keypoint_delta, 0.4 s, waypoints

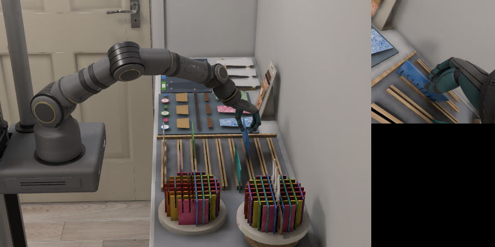R 188 918 1618, 0 100 0, 100 0 3, 12, tips 13 27 104, 18 52 105, 4 52 105. Base. Camera 1811, 0 49 87, 100 0 0

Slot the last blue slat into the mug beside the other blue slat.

R500516500t500499500i500500500m500499500 B500500500
